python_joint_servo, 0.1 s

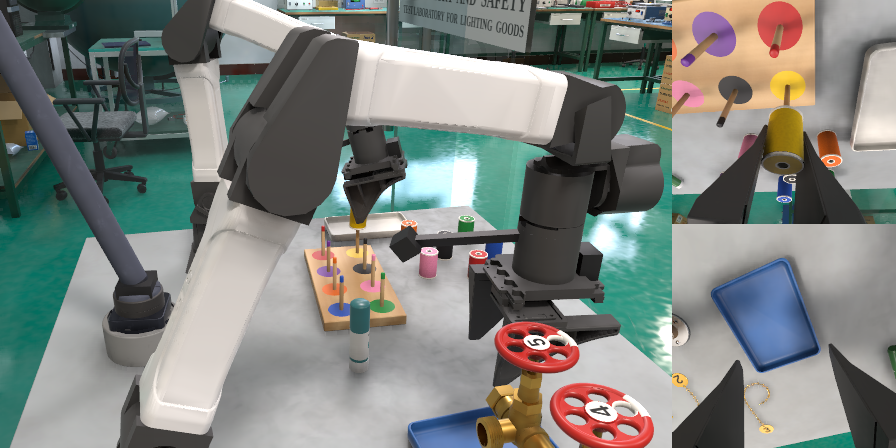R joints 12 25 74 81 90 12, 390 -219 919, -1 0 -100, 1 100 0, 75. L joints 16 -5 115 54 91 2, 321 225 890, 26 -6 -96, 25 97 0, 29. Camera 190 -702 1272, 9 91 -39, 100 -10 0
right.servo_j([0.211, 0.439, 1.296, 1.412, 1.570, 0.217])
right.gripper.move(0.075)
left.servo_j([0.284, -0.082, 2.015, 0.940, 1.582, 0.029])
left.gripper.move(0.029)

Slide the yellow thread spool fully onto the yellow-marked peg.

left.servo_j([0.284, -0.082, 2.018, 0.931, 1.582, 0.029])
left.gripper.move(0.024)
